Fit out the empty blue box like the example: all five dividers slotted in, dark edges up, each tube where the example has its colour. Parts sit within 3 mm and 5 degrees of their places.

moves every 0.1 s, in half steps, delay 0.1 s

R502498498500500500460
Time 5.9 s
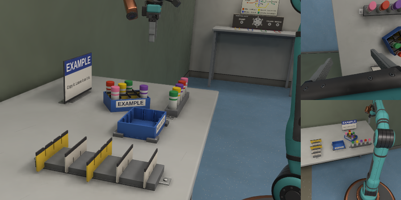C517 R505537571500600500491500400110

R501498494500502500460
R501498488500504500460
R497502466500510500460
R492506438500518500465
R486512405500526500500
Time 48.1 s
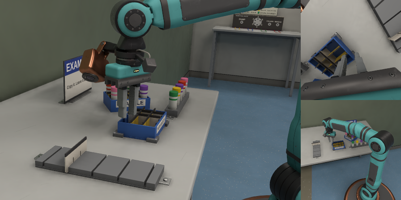C517 R489569442500600501430501429024

R463498437499554501500
R461498437500554500500
R461498438500554500500
R461498437500554500500
R462498438500554500500
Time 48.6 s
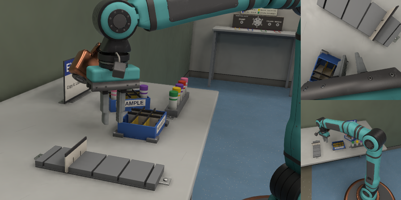C517 R481569430500600500409500459024

R462498439500554500500
R463498440498552499500
R461498439498552500500
R462496439498554502500
R461498440500554502500
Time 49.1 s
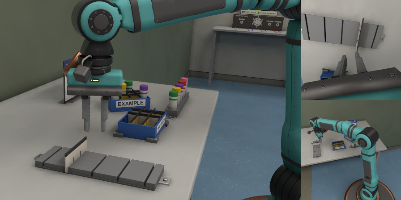C517 R472570416500600500400500498024

R463500441500552502500
R469504452500544500500
R477502465500530500500
R488502480500518500500
hold
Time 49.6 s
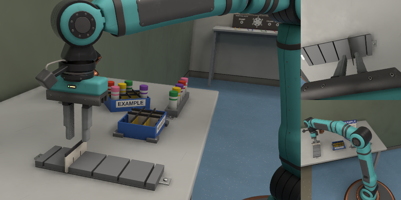C517 R466570407500600501403500526024

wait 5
R501498504
hold
hold
R503504503
R503512503
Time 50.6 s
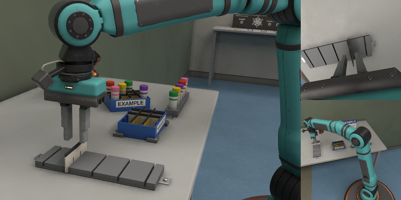C517 R466571406500600501404500527024

R503524503
R503532503
R502530501
R502522501
hold
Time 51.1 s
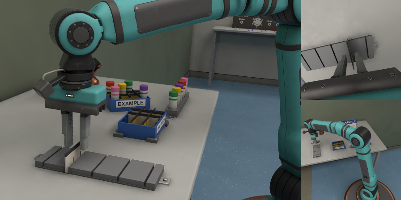C517 R466575407500600501404500527024

hold
hold
R502498501498500501476
hold
hold
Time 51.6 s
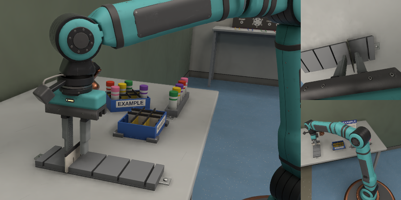C517 R466577407500600500404500527005

R501498502500500500500
R501496502
R501488502
R502474501
R503444503
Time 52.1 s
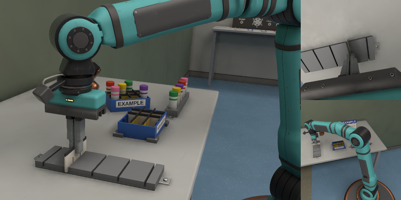C517 R466576407500600500404500527001

R506420507500496500500
R513416517500486500500
R523430529502474501500
R531456541502462501500
R535476548505454503500
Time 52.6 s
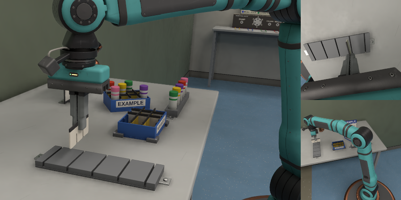C517 R468563410500600501401499516001

R539490553505450503500
R539496553504448504500
R541496553504448502500
R539496553504448502500
R539498554504448503500
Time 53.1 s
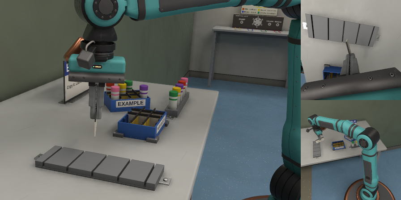C517 R476562420497600503402498481001

R539496554505448503500
R540498554505448504500
R539496554506448502500
R540498555504448502500
R540496554503448502500
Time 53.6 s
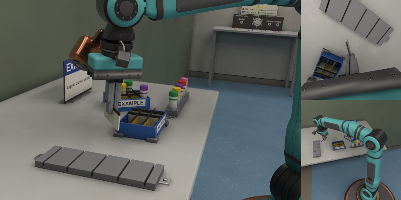C517 R483562430494600505415497448001

R540498555503448502500
R540496553505448504500
R538498553506448503500
R540496553506448503500
R540498552504448502500
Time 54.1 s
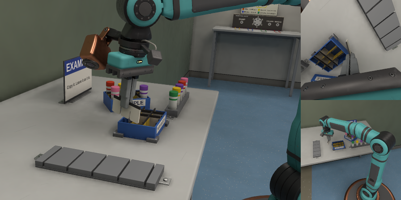C517 R490562441491599505439498421001

R539498553504448502500
R537502551504450503500
R535504548503454503500
R528506535503464503500
R519506524502476501500
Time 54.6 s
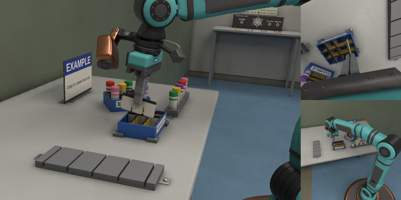C517 R497563450488599504468499405001

R511504512
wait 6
R502498500
hold
hold
R500508500
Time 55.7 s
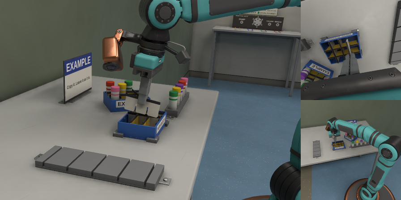C517 R498564451487599504473500404001

R500516498
R500524498
R502524500
R504520499
R504516499500500498500
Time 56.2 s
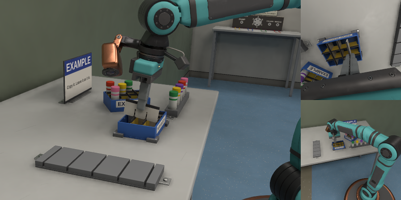C517 R498568451487599504473500404001

R504514499499500494500
R502514500496500489500
R500520502495500485500
R500526502494500481500
R500534502494500483500
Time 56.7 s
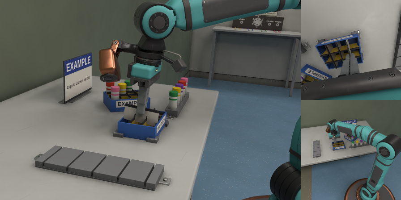C517 R498570451493600502473500404001

R500538502
R500538502498500492500
R500532500
R502520499
R502510499
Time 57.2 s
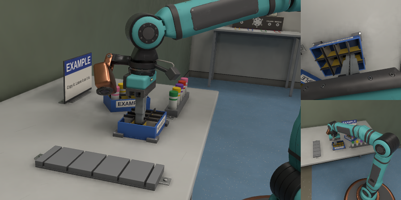C517 R498577451500600500473500404001

hold
hold
R502506499500500500523
hold
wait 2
R502490501
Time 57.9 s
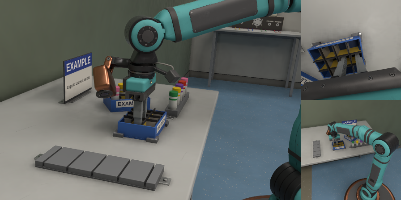C517 R498578451500600500473500404024

R502482501
R502460501
R503430503
R508414512500500500514
R519414530
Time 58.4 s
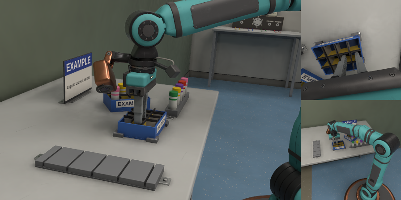C517 R498574451500600500473500404024

R534436555
R550462583
R563482607
R573494621
R577496626
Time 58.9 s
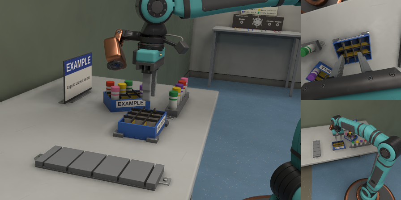C517 R504562462500600500473500404038

R578498628
R574500621
R563502605
R550506580
R531506550
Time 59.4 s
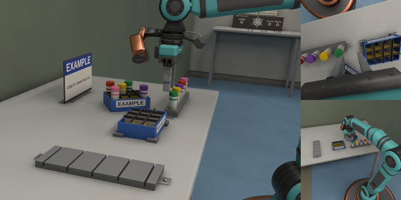C517 R518562486500600499473499404038

R518506526
R507502510
hold
hold
hold
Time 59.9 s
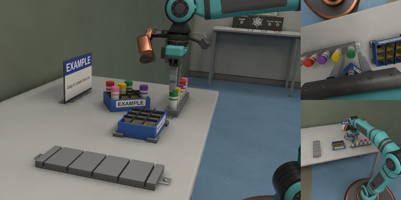C517 R522563493500600500473500404038

R504506499
R505514496
R505526496
R505532496
R504530499
R504522499
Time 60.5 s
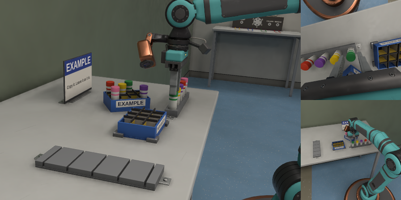C517 R523568492500600500473500404038

hold
R502504499
hold
R502500499500500500484
hold
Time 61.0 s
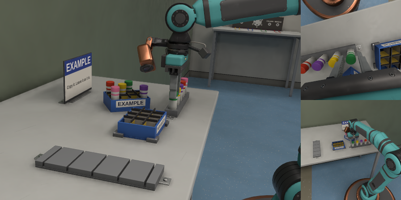C517 R523570492500600500473500404038

R502498501
hold
R502496501
R502490499500500500495
R502478499
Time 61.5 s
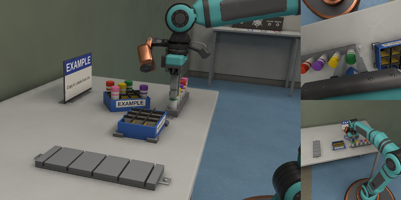C517 R523570492500600500473500404026

R502452499
R499428498
R493420491
R482430482
R462454463
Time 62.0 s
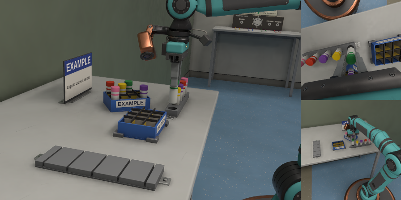C517 R522558491500600500473500404026

R441476444
R421492425
R409498414
R403498409
R405498408
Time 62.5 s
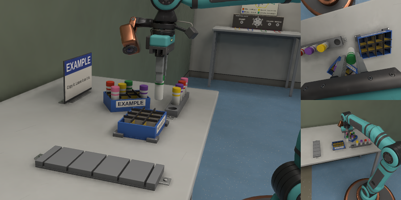C517 R507555478501600501473501404026

R416502418
R433506432
R456508456
R476506476
hold
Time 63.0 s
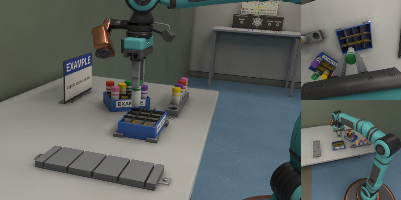C517 R494556466501600500473501404026

hold
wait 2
R502500499
R504502499
R506504498
R508508498
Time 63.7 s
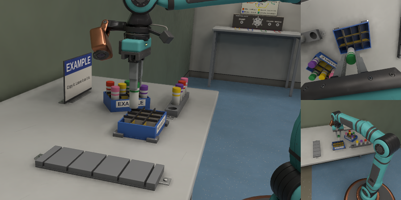C517 R494557465501600500473500404026

R506520498
R504532501
R502542501
R502546501
R502544499
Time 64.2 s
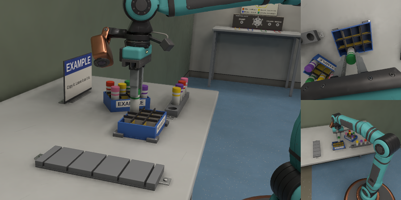C517 R494564465501600500473500404026

R502538499
R502528499
R502518501
R502510501
hold
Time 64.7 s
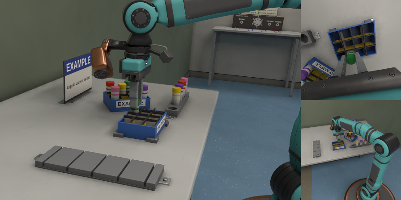C517 R494570465501600500473500404026

hold
R502500499501500502513
hold
hold
hold
R502494501
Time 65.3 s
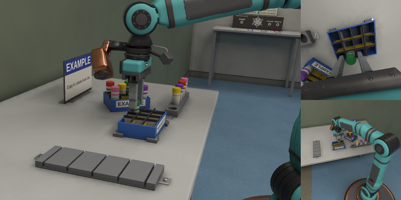C517 R494570464500600500473500404039

R502486501
R502476501
R503460503
R507450509
R521456525
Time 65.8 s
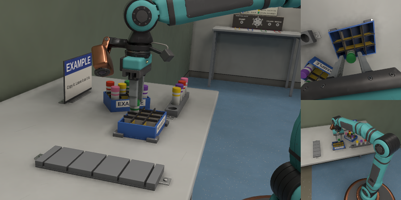C517 R494567465500600500473500404039

R538472546
R560486573
R576494595
R589498610
R592498616
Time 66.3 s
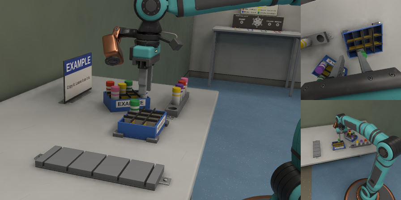C517 R503562476500600500473500404039

R593500618
R590498614
R580500602
R569504585
R547506558
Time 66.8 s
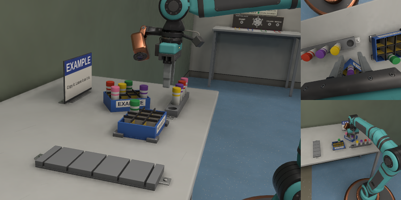C517 R519562497499600500473499404039

R528506534
R513502515
hold
hold
hold
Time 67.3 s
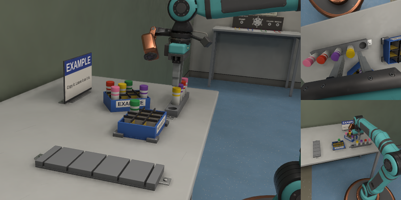C517 R525563504500600500473500404039

R502506499
R504514501
R504526501
R504532501
R502530499
R502522499
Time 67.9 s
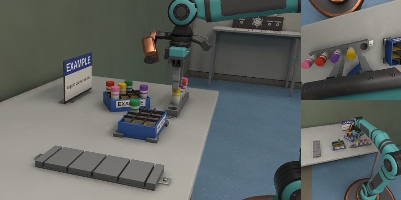C517 R525567504500600500473500404039

R502512499
hold
hold
R502500499500500500483
hold
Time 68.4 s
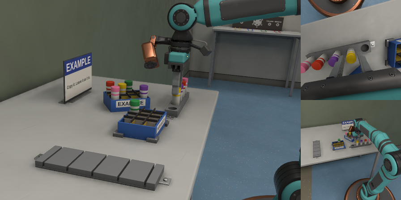C517 R525570504500600500473500404039

hold
R502498499
R502496499
R502488499500500500495
R502474499
R502448499
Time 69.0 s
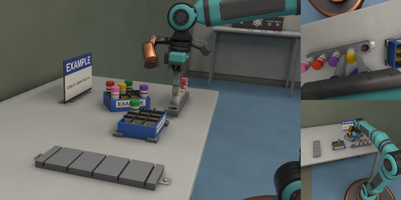C517 R525569504500600500473500404026

R499426498
R494422487
R486434473
R472458443
R456478417
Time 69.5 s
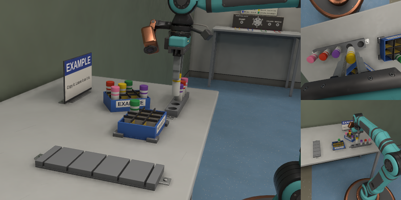C517 R523556501500600501473501404026

R443492393
R437496378
R433498371
R432498369
R432498369
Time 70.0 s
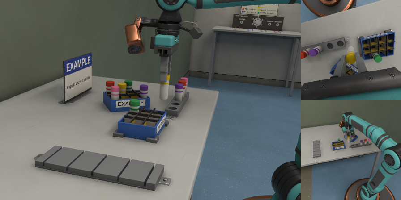C517 R513555481500600501473501404026

R434500373
R442502388
R453506405
R468506436
R483506463
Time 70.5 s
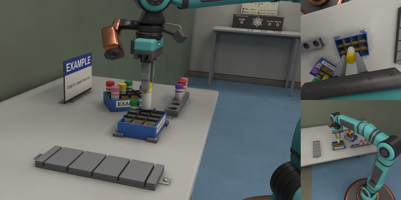C517 R500556458500600501473501404026

hold
R498500494
hold
hold
hold
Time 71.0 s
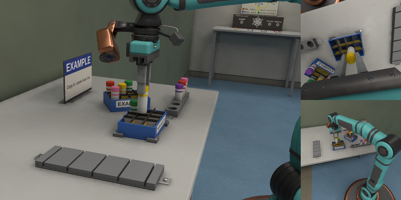C517 R499557455500600500473500404026

R502498501
R502500501
R504506501
R504516501
R504528501
R502540501
R502548501
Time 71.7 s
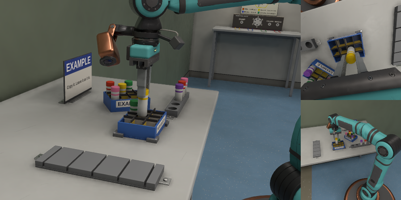C517 R499560455500600500473500404026

R502548501
R502542501
R502534501
R502522499
R502514499
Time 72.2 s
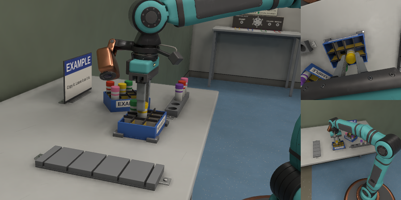C517 R499569455500600500473500404026

hold
hold
hold
R502500501500500500513
hold
R502500501
